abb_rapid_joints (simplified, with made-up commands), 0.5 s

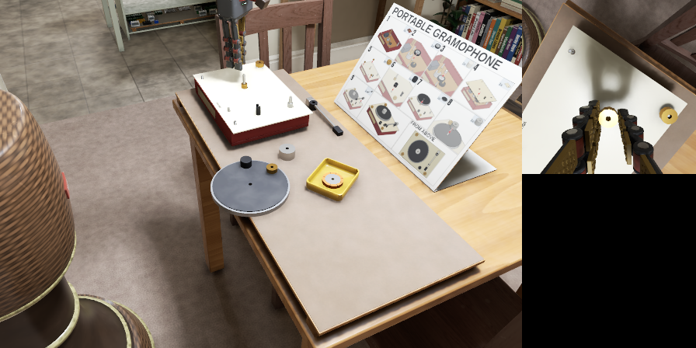R joints -19 37 27 69 0 47 -106, 685 232 143, 1 0 -100, 81 58 1, 22. Torso joints 254. Base. Camera 294 -766 658, 32 69 -65, 91 -42 0
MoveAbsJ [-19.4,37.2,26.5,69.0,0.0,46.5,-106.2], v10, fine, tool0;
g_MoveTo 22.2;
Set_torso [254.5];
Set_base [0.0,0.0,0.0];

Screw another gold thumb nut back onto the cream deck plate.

MoveAbsJ [-24.6,28.6,31.0,78.9,0.5,41.0,-149.5], v200, fine, tool0;
g_MoveTo 12.7;
